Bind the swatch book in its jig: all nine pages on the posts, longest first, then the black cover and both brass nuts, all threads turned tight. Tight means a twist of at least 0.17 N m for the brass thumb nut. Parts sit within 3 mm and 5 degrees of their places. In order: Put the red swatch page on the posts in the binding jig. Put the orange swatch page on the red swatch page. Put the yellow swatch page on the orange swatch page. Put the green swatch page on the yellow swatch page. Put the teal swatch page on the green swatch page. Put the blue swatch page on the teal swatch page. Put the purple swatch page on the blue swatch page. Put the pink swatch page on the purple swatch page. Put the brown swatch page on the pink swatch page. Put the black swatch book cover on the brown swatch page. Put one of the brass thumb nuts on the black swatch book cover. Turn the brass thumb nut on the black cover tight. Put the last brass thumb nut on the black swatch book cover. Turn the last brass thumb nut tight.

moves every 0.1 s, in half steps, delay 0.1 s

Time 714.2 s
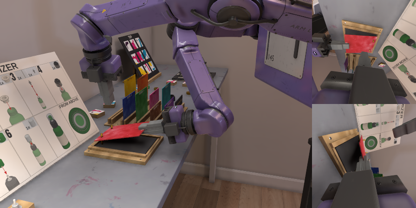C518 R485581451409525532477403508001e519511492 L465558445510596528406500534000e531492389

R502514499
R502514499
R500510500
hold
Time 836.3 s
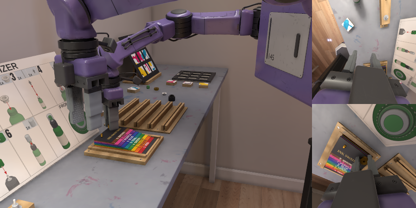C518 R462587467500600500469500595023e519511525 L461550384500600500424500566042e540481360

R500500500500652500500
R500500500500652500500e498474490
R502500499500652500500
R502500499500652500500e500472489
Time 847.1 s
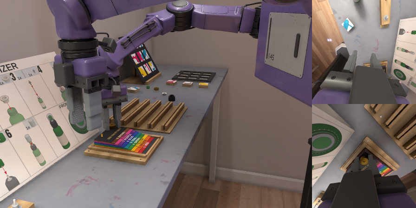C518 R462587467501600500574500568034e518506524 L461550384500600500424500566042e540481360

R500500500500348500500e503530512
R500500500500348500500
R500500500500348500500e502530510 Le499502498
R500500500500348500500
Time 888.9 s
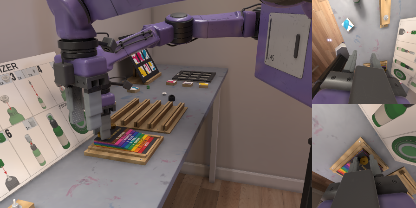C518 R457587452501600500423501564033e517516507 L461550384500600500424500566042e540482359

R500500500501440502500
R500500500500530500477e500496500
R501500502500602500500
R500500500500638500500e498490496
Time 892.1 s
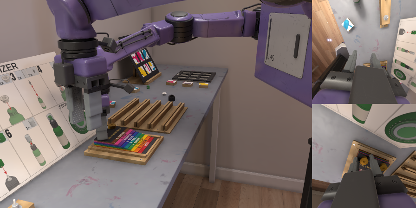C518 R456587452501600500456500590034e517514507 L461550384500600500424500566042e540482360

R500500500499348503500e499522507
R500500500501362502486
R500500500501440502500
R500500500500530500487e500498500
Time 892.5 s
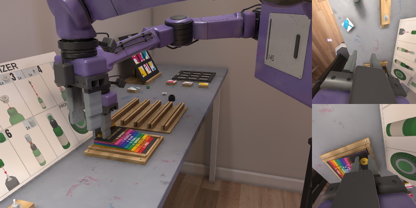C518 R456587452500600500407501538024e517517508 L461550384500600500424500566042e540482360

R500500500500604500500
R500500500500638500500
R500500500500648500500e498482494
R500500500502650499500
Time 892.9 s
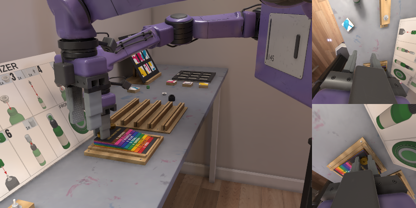C518 R456587452500600499446500584024e517514507 L461550384500600500424500566042e540482360

R500500500501652497500e501484493
R500500500499652498500
R500500500500652500500e500482496
R500500500500652500500
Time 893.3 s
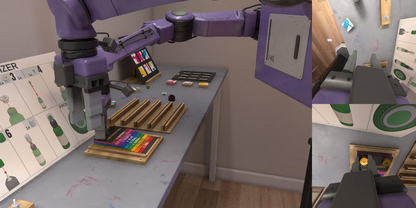C518 R456587452500600500526500597024e517511506 L461550384500600500424500566042e540482360

R500500500500654500500
R500500500499654498500e501482491
R500498500499652498500
R500498500499636498510
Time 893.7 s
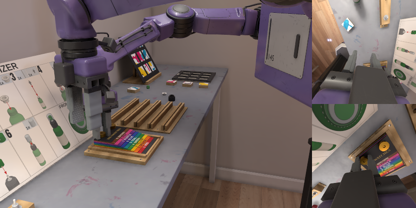C518 R456587451500600499589500546024e517508505 L461550384500600500424500566042e540482360

R501498502500560500503e500494500
R501500502500472500500
R501500502500398500507
R500500500500362500500e499522509
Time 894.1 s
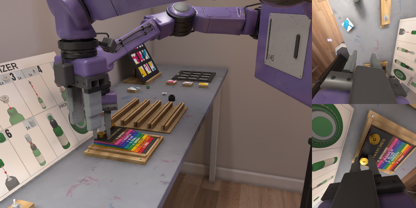C518 R456587452500600499593500537034e517508505 L461550384500600500424500566042e540482360

R500500500500350500500
R502500499500348500500
R500500500500348500500e499522509 Le498500501
R500500500501348502500
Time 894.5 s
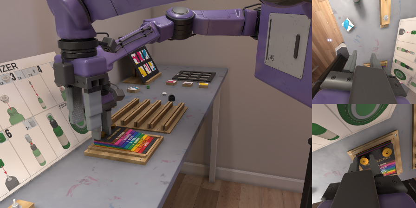C518 R456587452501600500536500593034e517511506 L461550384500600500424500566042e540482360

R500500500500348500500
R500500500500348500500e503524507
R500500500500348500500
R501500502500348500500
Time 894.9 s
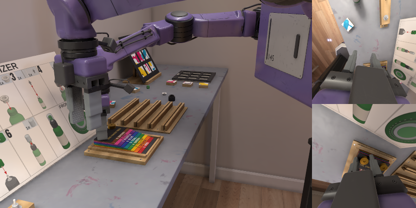C518 R456587451501600500456500590034e517514507 L461550384500600500424500566042e540482360

R501500502499348503500e500520511
R500500500498356501500
R500500500500394500500
R500500500500438500500
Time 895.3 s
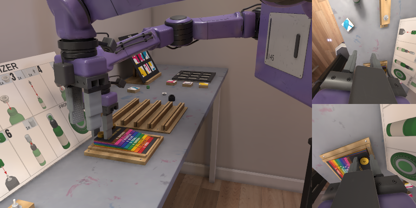C518 R456587452500600500406501533034e517517508 L461550384500600500424500566042e540482360

hold
hold
hold
hold
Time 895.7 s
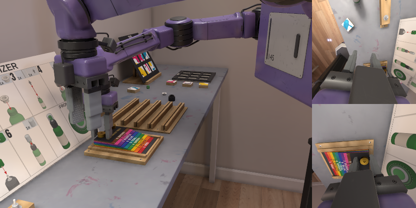C518 R456587452501600500403501522034e517517508 L461550384500600500424500566042e540482360

R500500500500546500477
R500500500500592500500e500490500
R500500500500632500500
R500500500500646500500e499484498
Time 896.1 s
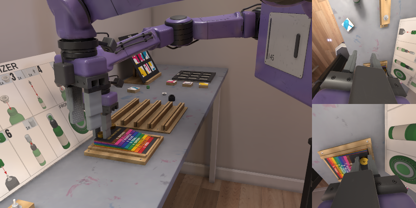C518 R456587452500600500417501556023e517516508 L461550384500600500424500566042e540482360

R500500500502652499500
R500498500502652499500e499484492
R500498500499654498500
R500498500500652500500
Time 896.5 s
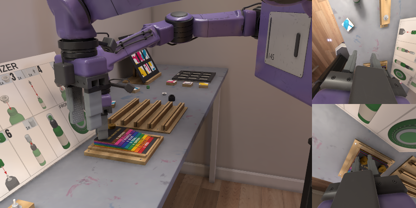C518 R457587452500600500485500599023e517513507 L461550384500600500424500566042e540482359

R500498500500652500500e498484494
R500498500500652500500
R500498500499652498500
R500498500499652498500
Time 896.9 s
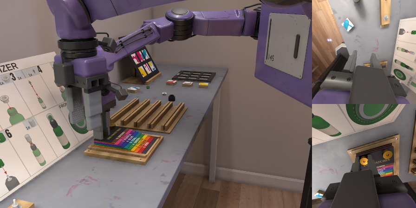C518 R456587451500600500562500578023e517510506 L461550384500600500424500566042e540482360

R500498500499654498500e500482489
R501498502500638500510
R501498502500562500504
R501500502500476500500
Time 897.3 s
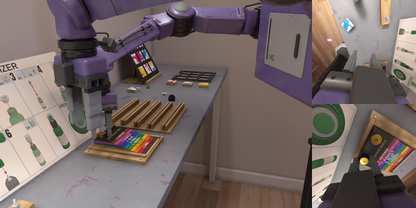C518 R456587452500600499599500517027e517507505 L461550384500600500424500566042e540482360

R500500500500428500507
R500500500500422500500e497516503
R500500500500436500500
R502500499500444500500
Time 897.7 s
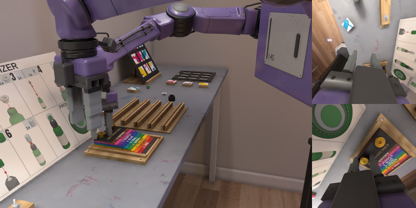C518 R456587451500600499586500551034e517508505 L461550384500600500424500566042e540482359

R500500500500448500500
R500500500500444500500
R501500502500420500500e498516505
R501500502500390500500
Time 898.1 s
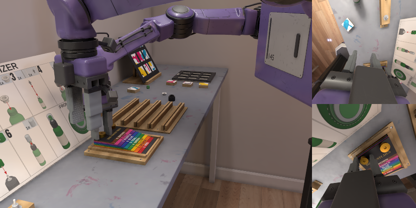C518 R456587451500600499565500576034e517510506 L461550384500600500424500566042e540482359

R501500502500366500500
R500500500501354502500e500520506 Le502500499
R500500500501348502500
R502500499501348502500e501522508
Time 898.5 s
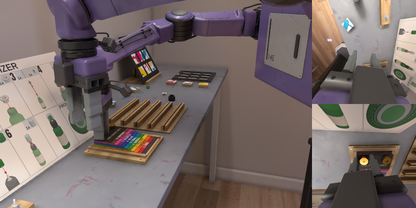C518 R456587452500600500496500600034e517513507 L461550384500600500424500566042e540482359

R500500500500348500500
R500500500500348500500e502522506
R500500500500348500500
R500500500500362500486
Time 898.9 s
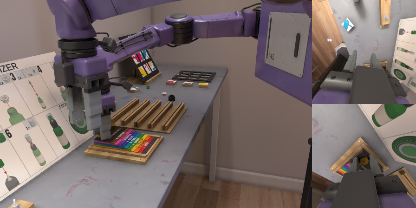C518 R456587452500600500424500564034e517516507 L461550384500600500424500566042e540482359

R500498500500440500500e501508502
R500500500500530500490
R500500500500602500490
R500500500500638500490e498484496
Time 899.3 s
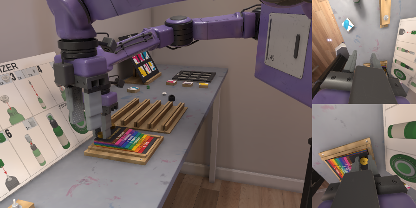C518 R456587452501600500418501557024e517516507 L461550384500600500424500566042e540482359

R500500500500648500500
R500500500500500500500
hold
hold
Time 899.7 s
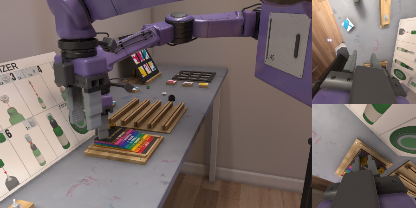C518 R456587452500600500442500581023e517514507 L461550384500600500424500566042e540482360

hold
hold
R500500500500500500500
R500500500500514500500
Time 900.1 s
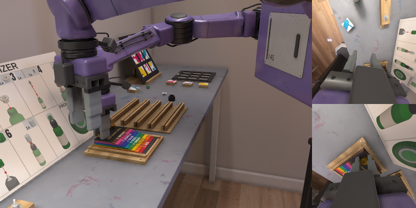C518 R456587451500600500430500572023e517515507 L461550384500600500424500566042e540482359

R500500500500530500500
R500500500500542500500
R500500500500542500500e500498500
R500500500500530500500
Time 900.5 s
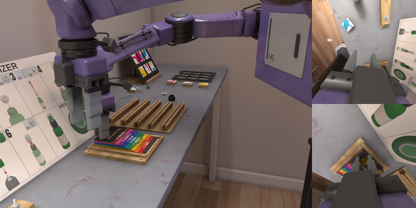C518 R456587452500600500444500583022e517514507 L461550384500600500424500566042e540482359

R500500500500518500500
hold
hold
hold
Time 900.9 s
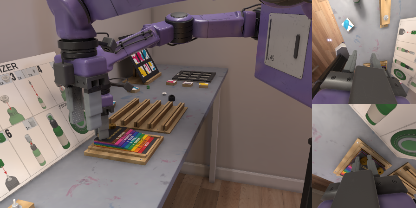C518 R456587452500600500450500587022e517514507 L461550384500600500424500566042e540482360

hold
R500500500500510500500
R500500500500516500500
R500500500500522500500
R500500500500522500500
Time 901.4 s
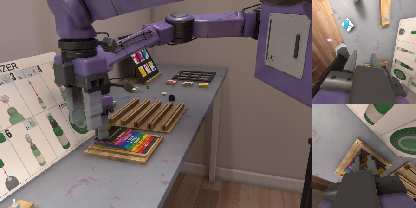C518 R456587452500600500455500589022e517514507 L461550384500600500424500566042e540482360

R500500500500518500500
hold
hold
hold
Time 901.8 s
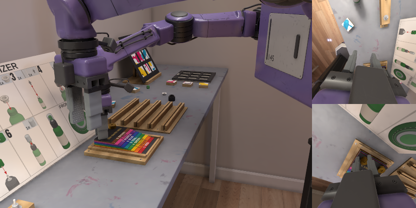C518 R456587452500600500462500592022e517513507 L461550384500600500424500566042e540482360

hold
R502500499500502500520
hold
hold
hold
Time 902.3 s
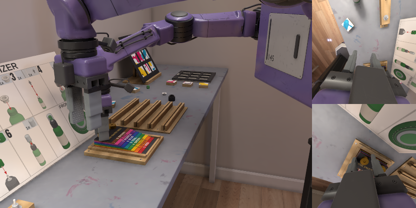C518 R457587451500600500463500593042e517513507 L461550384500600500424500566042e540482360

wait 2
R503474501500504500500
R510446502500510500521
R526414504500518500500e501450539
R547396509500524500540e507432558
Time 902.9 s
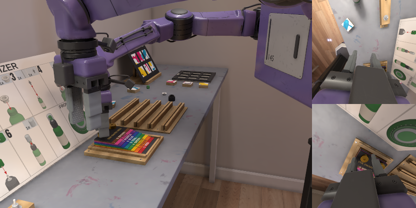C518 R458581452500600500466500594063e517509509 L461550384500600500424500566042e540482360

R572390511500526500528e513424573
R590392514500528500510e520418578
R600408517499526498500e525424576
R598426518499524498500e526438567
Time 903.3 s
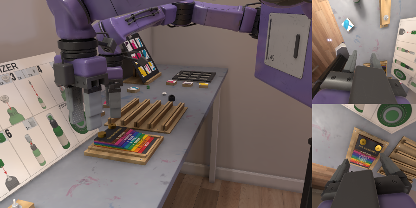C518 R470564454499600500480500598094e519497521 L461550384500600500424500566042e540482360

R583450513501520497500
R563466511501514497500
R539482505
hold
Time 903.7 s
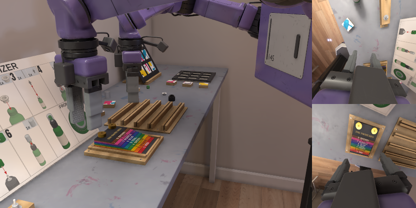C518 R481557456499600500489500599094e523490528 L461550384500600500424500566042e540482360

hold
hold
hold
hold
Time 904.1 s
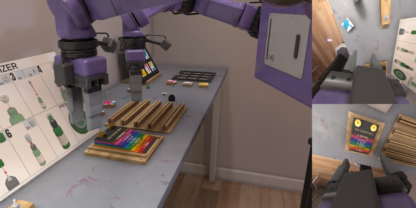C518 R482557456500600500490500599094e523490528 L461550384500600500424500566042e540482360

hold
hold
hold
hold
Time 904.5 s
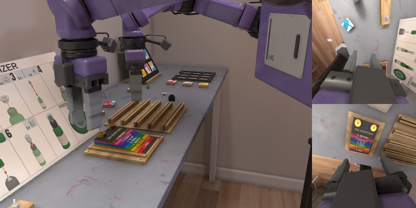C518 R482557456500600500490500599094e523490528 L461550384500600500424500566042e540482360

hold
hold
hold
hold
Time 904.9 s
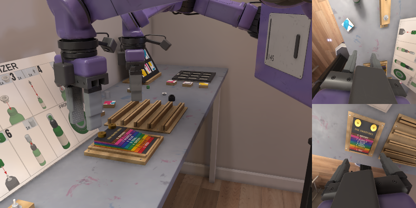C518 R482557456500600500490500599094e523490528 L461550384500600500424500566042e540482360

done
